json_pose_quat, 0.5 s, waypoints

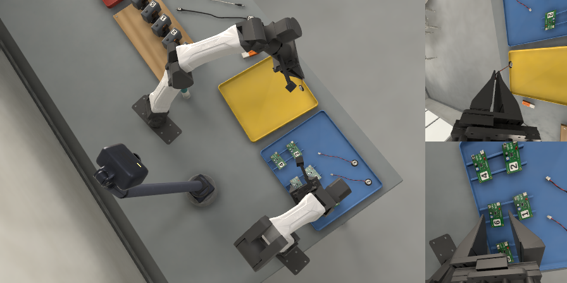R 237 -207 40, 9 40 -91, 97 -24 0, 48. L 437 -14 252, 36 -37 -86, -72 47 -51, 5. Camera -77 -453 1834, 11 29 -95, 72 -68 -12
{"right": {"position": [0.237, -0.207, 0.040], "rotation": [0.133, -0.768, -0.604, -0.166], "gripper": 0.048}, "left": {"position": [0.437, -0.014, 0.252], "rotation": [0.075, -0.444, 0.855, -0.257], "gripper": 0.005}}

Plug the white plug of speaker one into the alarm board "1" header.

{"right": {"position": [0.285, -0.213, 0.058], "rotation": [0.132, -0.718, -0.663, -0.163]}, "left": {"rotation": [0.074, -0.444, 0.855, -0.257], "gripper": 0.000}}
